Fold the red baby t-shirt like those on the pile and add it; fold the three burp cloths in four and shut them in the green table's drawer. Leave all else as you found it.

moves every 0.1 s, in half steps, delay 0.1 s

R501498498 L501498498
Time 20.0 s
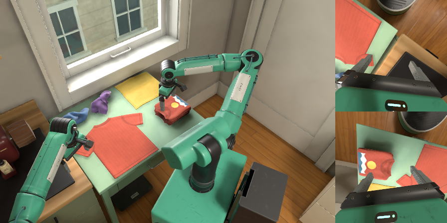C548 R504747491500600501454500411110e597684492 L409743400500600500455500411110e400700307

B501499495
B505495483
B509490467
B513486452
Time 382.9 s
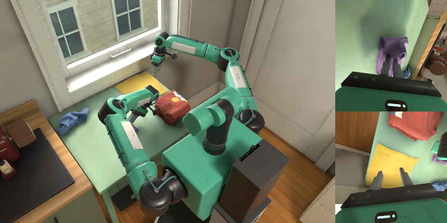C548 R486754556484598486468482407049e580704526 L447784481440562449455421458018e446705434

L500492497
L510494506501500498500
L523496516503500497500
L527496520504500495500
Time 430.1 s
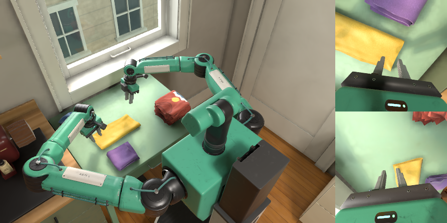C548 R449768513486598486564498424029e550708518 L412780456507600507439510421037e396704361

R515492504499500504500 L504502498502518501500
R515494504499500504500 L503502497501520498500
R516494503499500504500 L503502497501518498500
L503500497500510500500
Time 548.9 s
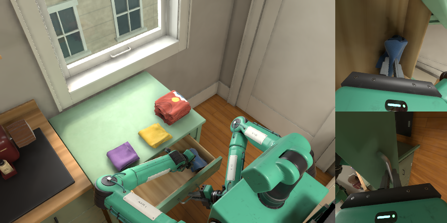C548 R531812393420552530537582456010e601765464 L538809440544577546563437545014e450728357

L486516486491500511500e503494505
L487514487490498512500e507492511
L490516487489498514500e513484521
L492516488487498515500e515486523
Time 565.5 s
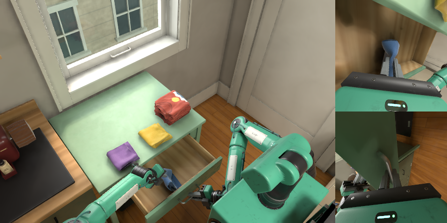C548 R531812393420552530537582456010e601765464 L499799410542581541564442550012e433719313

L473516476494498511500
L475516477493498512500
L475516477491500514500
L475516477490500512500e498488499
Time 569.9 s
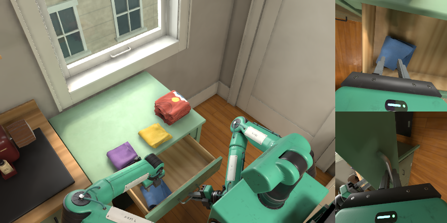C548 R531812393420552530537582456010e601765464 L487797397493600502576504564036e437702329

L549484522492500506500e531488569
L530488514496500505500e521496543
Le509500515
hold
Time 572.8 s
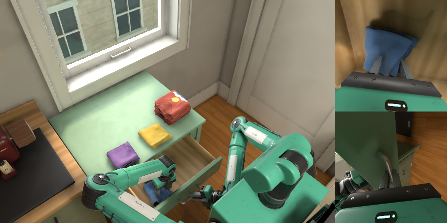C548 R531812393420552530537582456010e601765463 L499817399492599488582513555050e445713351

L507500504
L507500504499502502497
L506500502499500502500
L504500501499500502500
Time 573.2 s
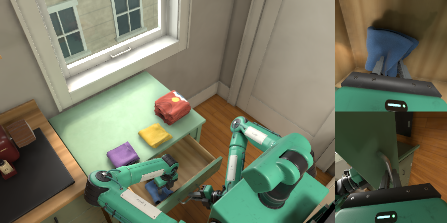C548 R531812393420552530537582456010e601765463 L500817400490599487582516554041e447713353

hold
L503500500
L503500500500500500500
hold
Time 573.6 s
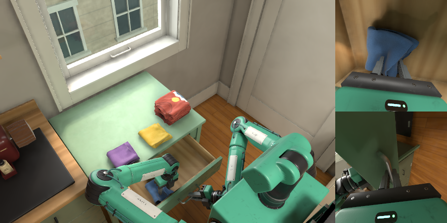C548 R531812393420552530537582456010e601765463 L500817400489598486582517554041e448713355

L501500498500500500506
L498500496503500497500
L497500495504500495509
L492500494504500495500
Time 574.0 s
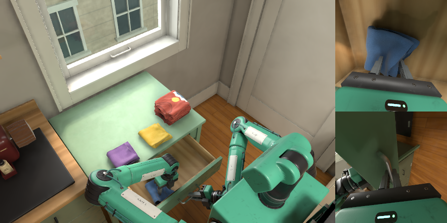C548 R531812393420552530537582456010e601765463 L500817400490599487582516554055e447713354

L492500494503500497508
L492500494503500497500
L494500492503500497507
L492500491503498497500
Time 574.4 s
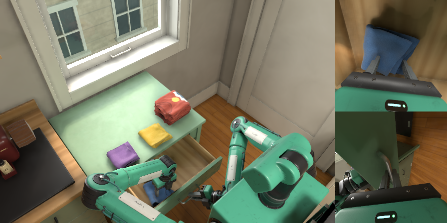C548 R531812393420552530537582456010e601765463 L499816399493599489583512555070e445713351

L492502494503498497504
L494502495
L494498495
L497490495
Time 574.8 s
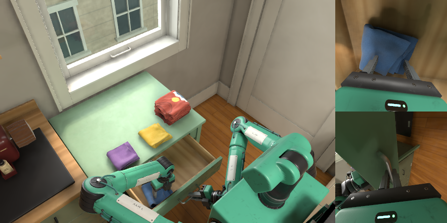C548 R531812393420552530537582456010e601765464 L497817398494599490583510555074e444713348

L500484497
L501478498
L503474500
L503474500
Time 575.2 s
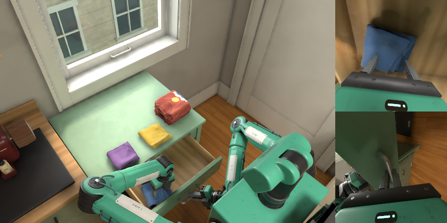C548 R531812393420552530537582456010e601765464 L497813398494599490583510556074e443712347

L504474501500502500488
L503472503501504498500e501480498
L503472503501508498486
L503472503504512498500
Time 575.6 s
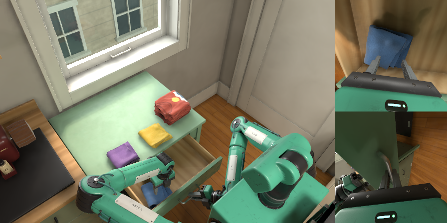C548 R531812393420552530537582456010e601765464 L497808398495599491584509554053e443708346

L505472504505516497500
L504482501
hold
hold
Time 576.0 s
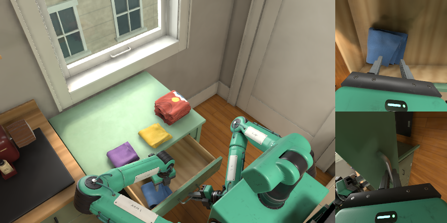C548 R531812393420552530537582456010e601765464 L498803399496600494588507547051e442705344

hold
L499508494501506496494
L498518490502512494489
L496522489504512493500
L495520491502510494495
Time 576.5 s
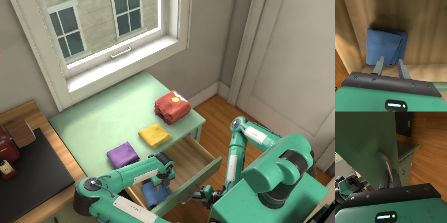C548 R531812393420552530537582456010e601765464 L498805398498600494590504543040e441707342

L498518493501508496500
L501518496500504497500
L500518497500502497500
L501516498
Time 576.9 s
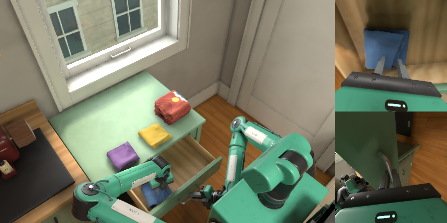C548 R531812393420552530537582456010e601765464 L497809397501600495593501538035e440710340

L500516500
L500516500
L501514498
L501512498500500500494
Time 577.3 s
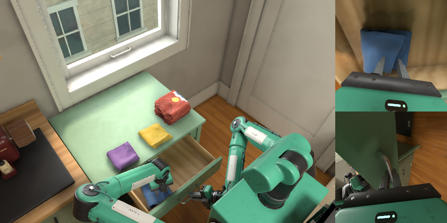C548 R531812393420552530537582456010e601765464 L497814397502600495593500537035e440713340

L498508499
L497502497502500501490
L495500496502500501493
L494500495500500500490
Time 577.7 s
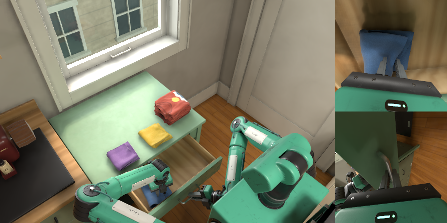C548 R531812393420552530537582456010e601765464 L496816397502600495593500537025e440714340

L494500495
L495500496500500500495e500494500
L494500495
L494500495500500500494
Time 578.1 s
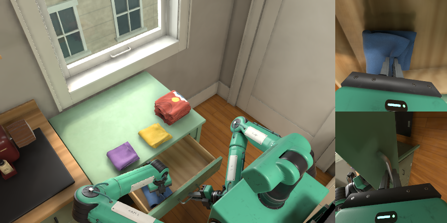C548 R531812393420552530537582456010e601765464 L495816396502600495593500537012e440713340

L494500495500500500494
L494500498500500500495
L497500497500500500495
L500500497500500500495
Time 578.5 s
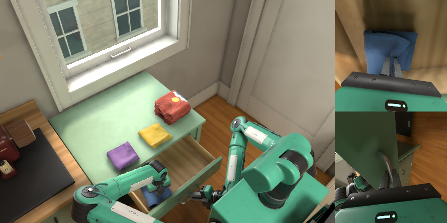C548 R531812393420552530537582456010e601765464 L494815396502600495593500537009e439713339

hold
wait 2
L501492498500498500500
L501482498
L501480498499498502500
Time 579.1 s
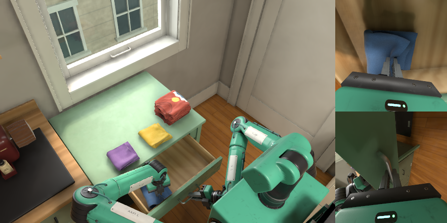C548 R531812393420552530537582456010e601765464 L494814396502600495593500538009e439712338

L502480501499496502500
L502482501500496503500
L502486501500496503500
L505490504499494504500
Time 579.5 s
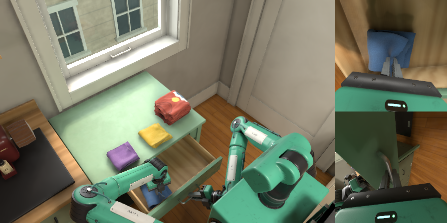C548 R531812393420552530537582456010e601765464 L494811396501600495592501540009e439710338

L508490506497492503500
L511492512496492505500
L513494513498492506500
L513494513498490506500
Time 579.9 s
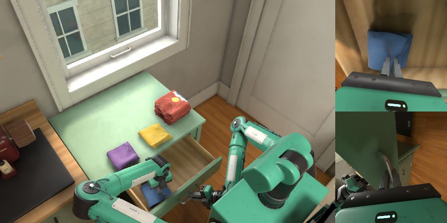C548 R531812393420552530537582456010e601765464 L495809398498600493589505545009e441709341

L511496512499490504500
L511500509497492503500
L509504508497492503500
L506510508499494502500
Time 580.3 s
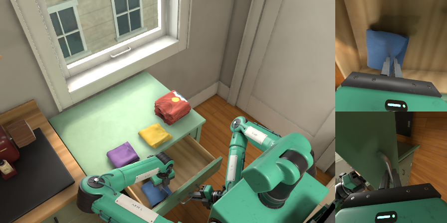C548 R531812393420552530537582456010e601765463 L497809400495599491586509551009e443709346

L506514508499494502500
L506518505500494503500
L505520504502496501500
L503512503
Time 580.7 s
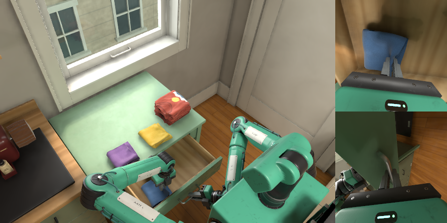C548 R531812393420552530537582456010e601765463 L498813402494599490583510554009e445711350

L503504500500498500500
hold
L501498498
hold
L500502500504496495500
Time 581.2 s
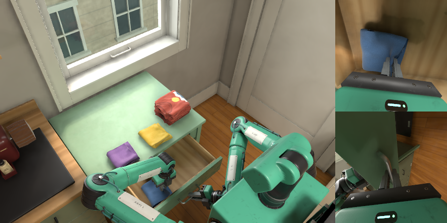C548 R531812393420552530537582456010e601765463 L499814402495599490583510555009e445713350

L502506501508492491510
L504506501507494488509
L507504504507498488509
L511502506509500489500e491506482
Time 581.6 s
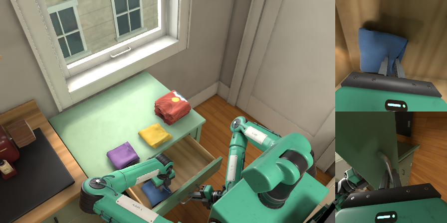C548 R531812393420552530537582456010e601765464 L499815403501600494581503559019e443715347

L512500507509500489519
L511498506510498488500
L509496505510498485508
L507494504512500482500
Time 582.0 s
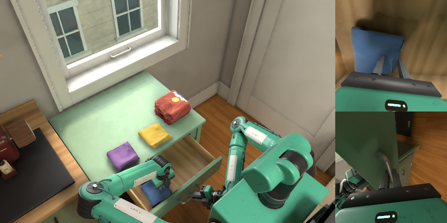C548 R531812393420552530537582456010e601765464 L501815404509600500580493559039e441716343

L504496501514498483500
L497496497510498488500
L492498494506500492500
L489500491
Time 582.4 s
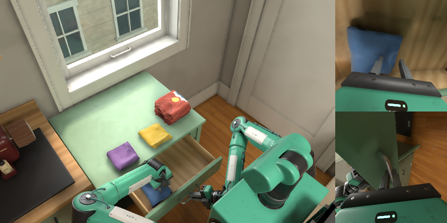C548 R531812393420552530537582456010e601765464 L501814405520598509578479559046e438719335

L487502487
L487502487
L487500487
L490500490
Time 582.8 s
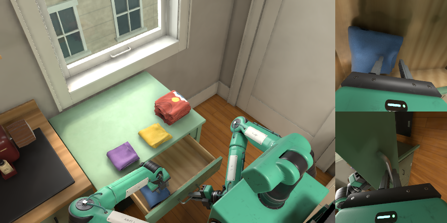C548 R531812393420552530537582456010e601765464 L499814403521597510578477558046e436719331

L494500492
L498492496
L501482498
L501476498e500482503
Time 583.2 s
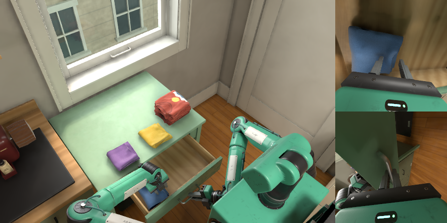C548 R531812393420552530537582456010e601765464 L497813402521597510578477558046e436719329

L501472498
L503470500
L500468500
L498466499499498502500
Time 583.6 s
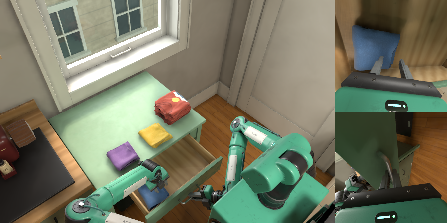C548 R531812393420552530537582456010e601765464 L497808402521597510578477558047e436715328

L498464499499498504500
L497460497498496509500
L493458496495494512500
L490454497496492515500
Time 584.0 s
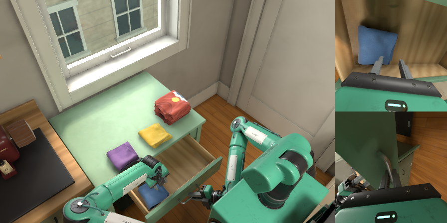C548 R531812393420552530537582456010e601765464 L497800401518598509578480560047e436710327

L491456498496492515500
L494472498497496510500
hold
hold
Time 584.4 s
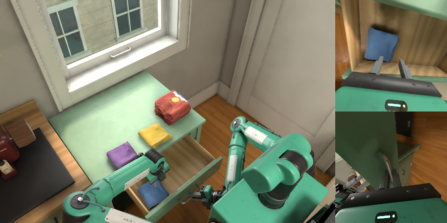C548 R531812393420552530537582456010e601765464 L495792401508599507576489564047e437703329

hold
L499476504499500502500e505482507
L492454509
L489448514497500503500
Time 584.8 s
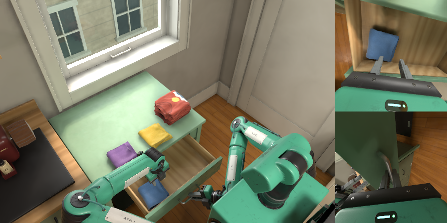C548 R531812393420552530537582456010e601765464 L494789402507600506576490564047e437702329

L483454517496500505500
L481460523
L477466525497500503503
L473474530496500505500
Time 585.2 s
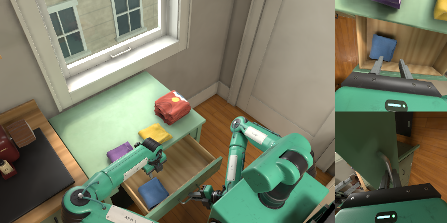C548 R531812393420552530537582456010e601765464 L490780406505600504576493564047e438696329

L468478536495500506500
L459480544495500506500
L452482551495500506500e515490533
L450484555495500506500
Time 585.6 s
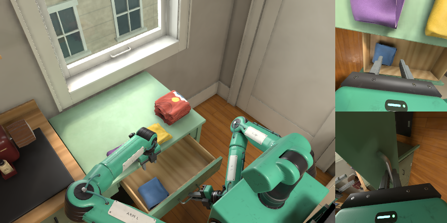C548 R531812393420552530537582456010e601765464 L481775415501600500577499564050e440694334

L449486556495500509503
L451490553496500507500
L455492548496500507500
L459496544495500506500
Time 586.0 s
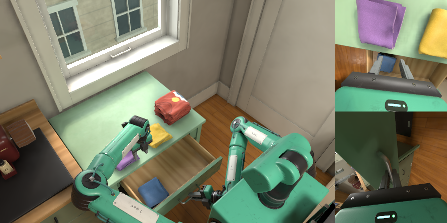C548 R532812393420552530537582456010e601765463 L471773426497600497577505564050e444693342

L464502540495500506503
L465506536498500506500
L466508534498500506500
L468512533498500506500
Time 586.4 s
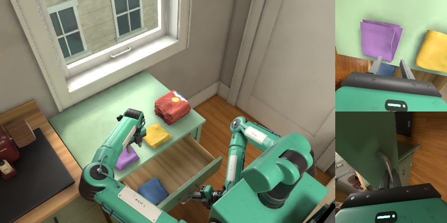C548 R532812393420552530537582456010e601765463 L461774436492599493576511564053e447695350

L473514530498500506500
L486508517
L496500505
hold
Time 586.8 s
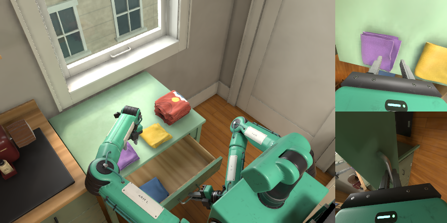C548 R532812393420552530537582456010e601765463 L457777441489599491576514564053e450698356

L501496498500500500500
hold
L501500498
L501510496499504502500
L498520493499508502497
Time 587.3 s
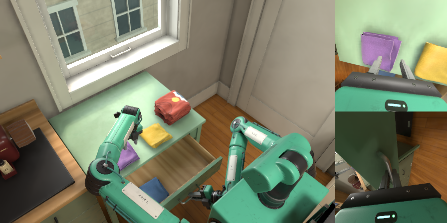C548 R532812393420552530537582456010e601765463 L457776441489599491576514564053e450698356

L498524493499508502500
L499522494
L501520496e504508508
L500520497
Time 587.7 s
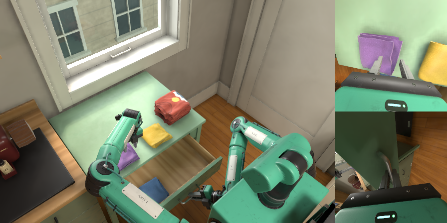C548 R532812393420552530537582456010e601765463 L456781440488599490579515560050e450701356

L498518499502502501500
L500518497
L501516498500500500500
L501516498500500500494
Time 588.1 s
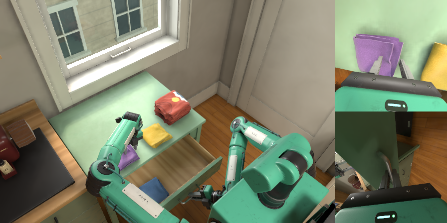C548 R532812393420552530537582456010e601765463 L456786440487599491579516559050e450702357

L500510497499500502500
L497504495497500503490
L497504495497500503500
L497504495497500503494
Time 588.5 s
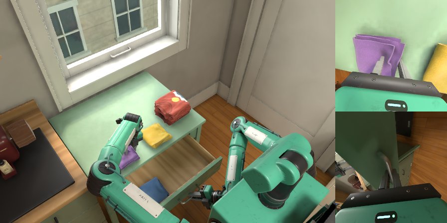C548 R532812393420552530537582456010e601765464 L455788440486598490579518559040e451703358

L495504493497498503500
L495504493497500503494
L495504493497500503500
L497504495497500503494
